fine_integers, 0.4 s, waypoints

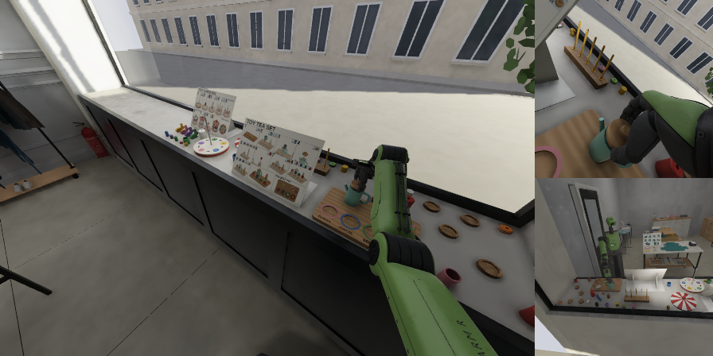R 764 -135 125, 1 0 -100, 100 4 1, 51, tips 15 13 124, 23 79 125, 6 79 125, -10 42 56. Base. Camera 131 29 599, 73 26 -63, 34 -94 0
76357,-13545,12456,21682,22663,39,5127,1502,1280,12430,2345,7925,12519,601,7887,12492,-1008,4240,5632,0,0,0

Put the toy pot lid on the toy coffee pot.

76367,-13552,11607,21681,22656,44,3679,1610,2747,12249,2272,7177,12435,601,7022,12302,-1006,4243,5625,0,0,0
